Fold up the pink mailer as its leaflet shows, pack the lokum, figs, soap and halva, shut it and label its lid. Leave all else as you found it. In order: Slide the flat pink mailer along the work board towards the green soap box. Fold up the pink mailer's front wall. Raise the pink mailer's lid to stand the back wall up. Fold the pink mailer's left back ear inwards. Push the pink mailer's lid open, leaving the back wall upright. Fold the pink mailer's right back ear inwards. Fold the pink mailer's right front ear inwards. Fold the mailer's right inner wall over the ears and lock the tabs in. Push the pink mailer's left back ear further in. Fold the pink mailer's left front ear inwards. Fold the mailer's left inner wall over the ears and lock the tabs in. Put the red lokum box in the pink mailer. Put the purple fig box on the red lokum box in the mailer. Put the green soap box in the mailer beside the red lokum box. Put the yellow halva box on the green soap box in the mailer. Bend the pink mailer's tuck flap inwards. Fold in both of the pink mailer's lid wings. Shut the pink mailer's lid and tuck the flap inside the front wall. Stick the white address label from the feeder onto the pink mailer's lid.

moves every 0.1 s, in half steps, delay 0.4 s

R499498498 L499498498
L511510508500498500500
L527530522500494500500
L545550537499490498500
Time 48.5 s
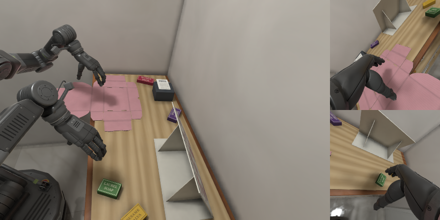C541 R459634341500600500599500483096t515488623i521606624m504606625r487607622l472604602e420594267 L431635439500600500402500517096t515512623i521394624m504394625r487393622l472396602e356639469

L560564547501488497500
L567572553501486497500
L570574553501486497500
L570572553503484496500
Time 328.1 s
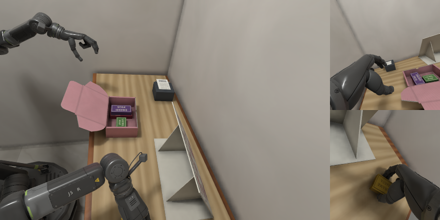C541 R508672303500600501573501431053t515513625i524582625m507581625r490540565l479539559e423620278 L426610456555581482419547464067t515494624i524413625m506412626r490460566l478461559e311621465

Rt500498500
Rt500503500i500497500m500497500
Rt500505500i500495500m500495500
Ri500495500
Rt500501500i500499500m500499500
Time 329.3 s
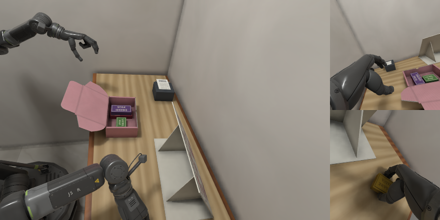C541 R508672303500600500573500431047t515516624i524578625m506578625r490540564l479539557e423620278 L426610456555581482419547464067t515494624i524413625m506412626r490460566l478461559e311621465

R500448500m500489498r500500497l500500498
R500456500
R500472500
Rr500501498l500501498
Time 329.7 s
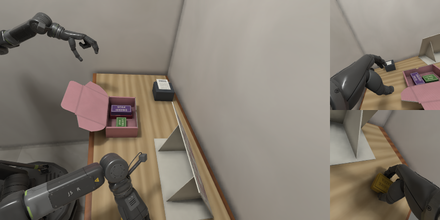C541 R508668303500600500573500431047t515516624i523578625m506578625r490540561l480539555e423619277 L426610456555581482419547464067t515494624i524413625m506412626r490460566l478461559e311621465

hold
hold
R488492533500492500500r499501499l500501499e504498503
R478484569500482500500
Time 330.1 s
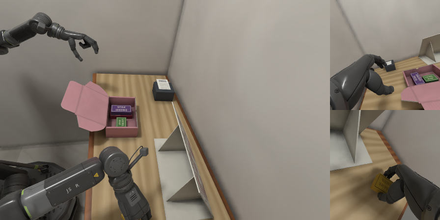C541 R508662303500600501573500431047t515516624i523578625m506578625r491540558l479540552e424617276 L426610456555581482419547465067t515494624i524413625m506412626r490460566l478461559e311621465

R468478601499474498500
R463476617500470500500r500502499l500501500
R460474628500468500500
R460474628500468500500
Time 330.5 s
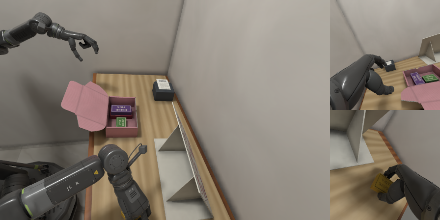C541 R505661312500600500578500438047t515516624i523578625m506578625r490541557l478541551e424618277 L426610456555581482419547465067t515494624i524413625m506412626r490460566l478461559e311621465

R461474626500468500500e516506555
R461474626501468502500e518502559
R461474626500468500500e516500564
R459474627500466500500e515500569
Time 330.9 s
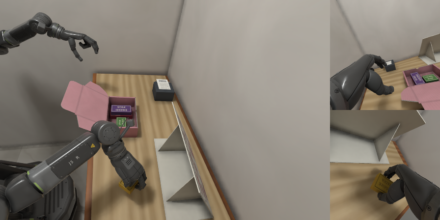C541 R498656339501600500590499457047t515516624i523578625m506578625r490543556l478542551e426621286 L426610456555581482419547464067t515494624i524413625m506412626r490460566l478461559e311621465

R459474627500466500500e513496575
R461474626501468502500e512494577
R463474625501468502500e509488579
R460476624500468500500e507486580
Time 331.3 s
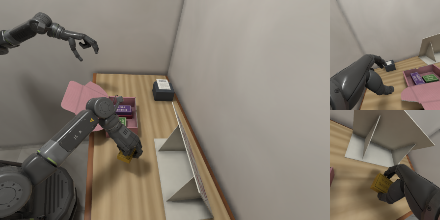C541 R491651362501600500597499476047t515516624i523578625m506578625r490543556l478542551e429621299 L426610456555581482419547464067t515494624i524413625m506412626r490460566l478461559e312621465

R461480621502468499500
R462494616502470499500
R473528585500478500500
R484564550500486500500
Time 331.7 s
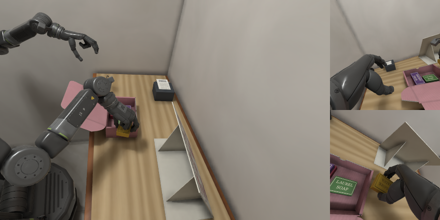C541 R483646388500600499600500499047t515516624i523578625m506578625r490543556l478542551e432619316 L426610456555581482419547464067t515494624i524413625m506412626r490460566l478461559e311621465

R493584517
R496582502503498501500
R500560496
R500536496502500499500
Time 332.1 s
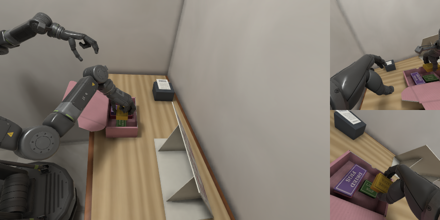C541 R477654408500600499599500517047t515516624i523578625m506578625r490543556l478542551e429618329 L426610456555581482419547464067t515494624i524413625m506412626r490460566l478461559e312621465

R501514497e501500497
hold
hold
hold
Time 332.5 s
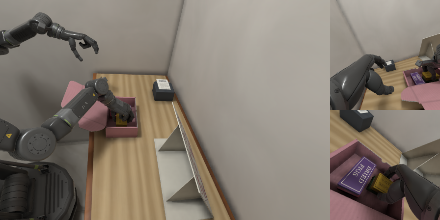C541 R477665408500600499599500517047t515516624i523578625m506578625r490543556l478542551e426621329 L426610456555581482419547464067t515494624i524413625m506412626r490460566l478461559e312621465

Rt500511499i500494500m500494499 Lt500495500i500505500m500506500
Rt500501500i500500501m500499500 Lt500489500i500511500m500511500
Rt500499500i500501500m500501500 Lt500489500i500512500m500512500
Rt500499500i500502500m500502500 Lt500489500i500512500m500512500
Rt500498500i500502499m500502500 Lt500492500i500505500m500506500
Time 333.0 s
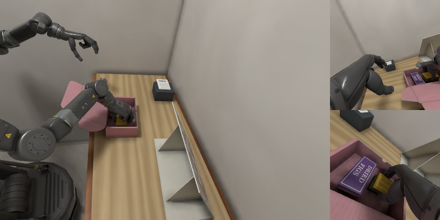C541 R477665408500600500599500517047t515516624i523578625m506578625r490543556l478542551e426621328 L426610456555581482419547464065t515494624i524413625m506413626r490460566l478461559e312621465

Rt500498500i500503500m500503500 Lt500498500i500504500m500505500
Rt500492500i500507500m500507500r500499504l501498502 Lt500497500
Rt500494500i500505500m500506500l501498503 Lt500496499i500504499m500504499
Rr500498507l500498506 Lt500498500i500501500m500500499
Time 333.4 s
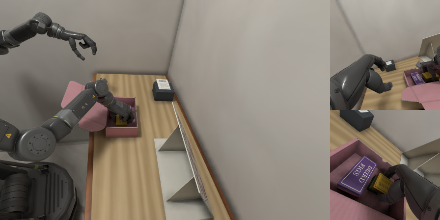C541 R477666408500600500599500517051t515514624i524580625m506580625r490543556l478542551e426621328 L426610456555581482419547464038t515480625i524427626m506427626r490460566l478461559e312621465

Ri500501500m500501500l500500504 Lm500499500
R499480498r500501503l500500502 L488508491502504495500
R499448498r500500502l500500502 L465526478506510486500
R499412498r500500502 L442544463509518475500e386496441
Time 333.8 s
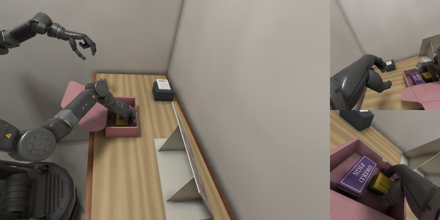C541 R477666408500600500599500517064t515507625i524586625m506586625r490542560l479540554e426621328 L426610456555581482419547464031t515477624i524430625m506431625r490460566l478461559e312621465

R498390496 L425556454511522469500
R487386484504494495500l501500501 L422558449512522467500
R465400460512484489500r500499501l501500501e518500440 L431556439511520469500
R442424431520472482500 L450546429507516476500
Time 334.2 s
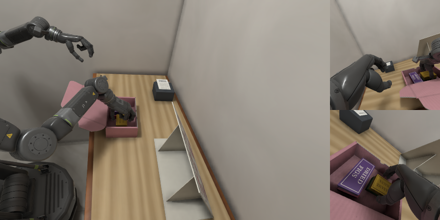C541 R477657408500600500599500517064t515507624i524586625m506586625r490541564l478539558e428619328 L420615452561577481422555472033t515478625i524429626m506429626r490460566l478461559e299621459

R424450409526464477500 L478530417503510485500
R415468398529460473500 L499514410502504492500
R412476395530458470500 L511504410501502497500
R411478398530458470500e441482302 L513502414
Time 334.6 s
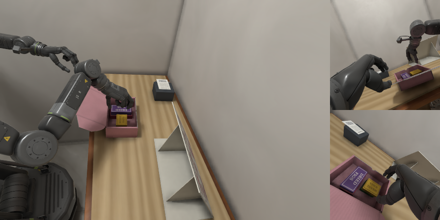C541 R469635399510599511595487530064t515507624i524586625m506586625r490540566l479539559e431619317 L405627438574563476433573487033t515478625i524429626m506429626r490460566l478461559e278607456

R412480400530458472500 L515504417
R422490415526462477500 L514504424
R447510444517474486500 L512502439
R471524472510484493500 L509500459
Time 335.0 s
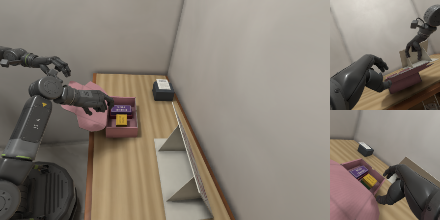C541 R453629381523592532580463548065t515507624i524586625m506586625r490540566l479539559e421622279 L407628422575561476435575488033t515478625i524429626m506429626r490460566l478461559e278619440

R492520493
R498508501 L504500498
L502500504
hold
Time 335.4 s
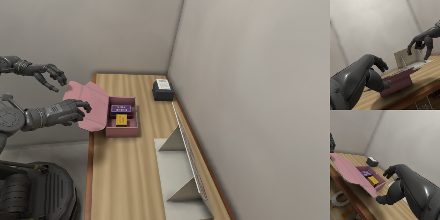C541 R441630368526583550564447556065t515507624i524586625m506586625r490540566l479539559e408612253 L409629408575561476435575488033t515478625i524429626m506429626r490460566l478461559e281626425

hold
hold
hold
R503502501 L503502505
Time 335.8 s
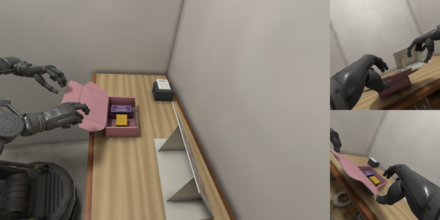C541 R441631369526583550563447556065t515507624i524586625m506586625r490540566l479539559e407611252 L409629408575561475435575488033t515478625i524429626m506429626r490460566l478461559e281626424

hold
hold
hold
Rt500503500i500497500m500497500 L513506502500500504500t500496500i500504500m500504500
Rt500509500i500491500m500491500 L523510506499500507500t500494500i500506500m500506500e525520482
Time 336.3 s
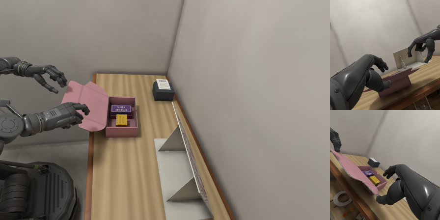C541 R441631368526583550564447556065t515507624i524586625m506586625r490540566l479539559e407611252 L409629409575561475435575488033t515478625i524429626m506429626r490460566l478461559e281626425

Rt500511500i500488500m500488500 L530514509499500510500
Rt500511500i500488500m500488500 L532516508499500510500t500495500i500506500m500506500
Rt500509500i500495500m500495500 L530516509499500510500t500495500i500506500m500506500
Rt500503500i500496500m500496500 L524510507498500508500i500506500m500506500
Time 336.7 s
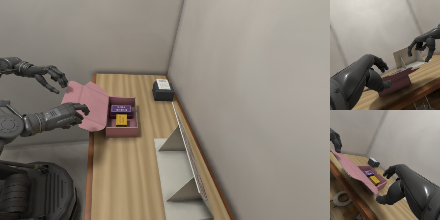C541 R441631368526583550563447556059t515510625i524583625m506583625r490540566l479539559e407611252 L411630409573563475433573488027t515475625i524433626m506432626r490460566l478461559e283628423

Rt500503500 L514506506t500495500i500506500m500506500
Rt501504499i500496499m500496499 Lt500495500i500506500m500506500
Rt500502500i500499500m500499500 Lt500495500i500506500m500506500
Lt500495500i500506500m500506500
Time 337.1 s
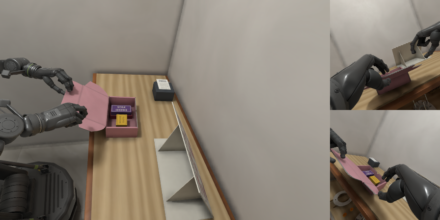C541 R441631368526583550564447556037t515521625i524573625m506573625r490540566l479539559e407611252 L417633410569568474428569488014t515469625i524440626m506439626r490460566l478461559e290633421

Rt500499500 Lt500495500i500505500m500505500
L503498501499500503500t500498499i500502499m500502499
L510492501498500517500t501485495i498507497m499507496r500499499l501500499
L518486504495500532500t503473487i496512494m499512492r500500497l501500497
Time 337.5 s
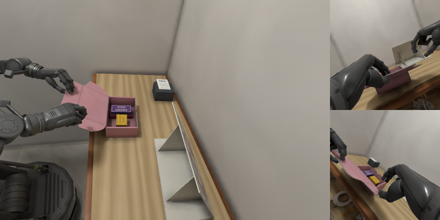C541 R441631368526583550564447556032t515523624i524571625m506570625r490540566l479539559e407611252 L417634410569568474428568487002t515464625i524446626m506446626r490460566l478461559e291633421

L522480504491500546500t505465482i496516492m499516490e600540501
L525480505489500556500r500500497e628534552
L530480509489500560500i498516493m498517491r500500497l501500498e652522580
L532484512491500559500i502516493l501499498e662506569
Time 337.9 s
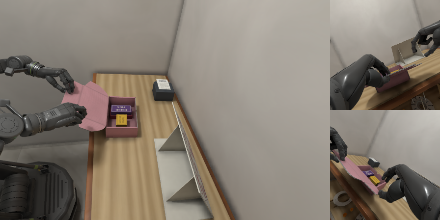C541 R441631368526583550563447556033t515523624i524571625m506571625r490540566l479539559e407611252 L419632410558577472419556486000t515462624i523449625m507447625r490460564l479461557e297637417

L536486512489500560500m500517490r500500497l501499498e668490564
L537490510489500560500i498515493r500500497l500500498e659470567
L539494509490500562500e644454565
L540498510490500562500i498514493r500499497l500500498e625442560
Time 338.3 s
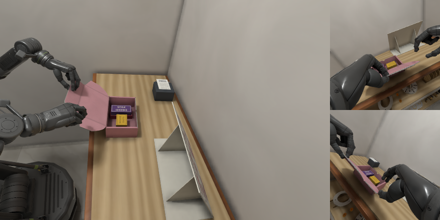C541 R441631368526583550564447556033t515523624i524571625m506571625r490540566l479539559e407611252 L423628411529590467404524483000t514462624i521450625m506447625r490460561l479461555e326642428

L541500509489500560500e610434557
L541504509488500559500e597430550
L543510509488502559500t505465482i494510495m499515491r499499499l500499499e585430540
L543518509490502558500e577430529
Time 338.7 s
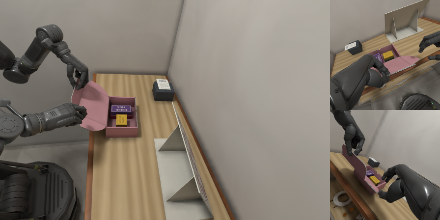C541 R441631368526583550564447556033t515523624i524571625m506571625r490540566l479539559e407611252 L429627412490591460403482483000t514462624i523451625m506448625r490460558l479460553e356633441

L539524509491500550500e561440517
L532526508492498541500t506465482i496513494m500514492r500498499l500499499e546454509
L519518506496498522500
R499498503 L507508505499500507500i497515493
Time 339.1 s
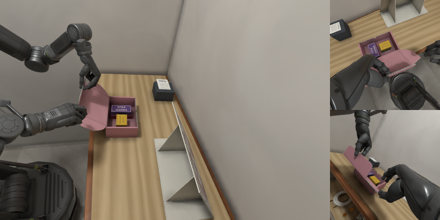C541 R441631368526583550564447556033t515523624i524571625m506571625r490540566l479539559e407611252 L436627413455577454418444486000t514462624i523451625m505449624r490459557l479459552e374619449

Lt506467483i500517492m500515491
hold
Li493514493
hold
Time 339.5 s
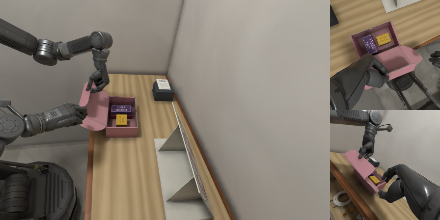C541 R441631368526583550564447556033t515523624i524571625m506571625r490540566l479539559e407611252 L439630414441565452431429487000t515461624i525449625m505449625r490457556l478458551e381613450

hold
hold
hold
R498498501
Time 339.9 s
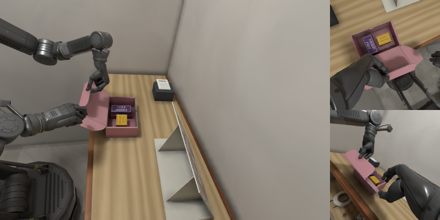C541 R441631368526583550564447556033t515523624i524571625m506571625r490540566l479539559e407611252 L439630414442566452431429487000t516461624i525449625m506449625r490457556l478458551e381613450

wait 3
Lt501482493i497508497m500508496
Lt500499500i500501500m500501500
Lt500501500i500499500m500499500
Lt500501500i500498500m500498500
Lt500500499i500496500m500497499
Lt500500499m500496500
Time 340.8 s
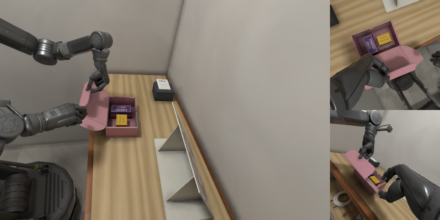C541 R441631369526583550564447556033t515523624i524571625m506571625r490540566l479539559e407611252 L439630414442566452431429487000t516462624i526449626m506449625r490457556l478458551e381613450

Lt500505499i500489500m499490500r500501504l500501503
Lt500511499i500486500m500486501
Lt500513499i499485500m500486501r500502507l501502506
Lt501510498l500501503
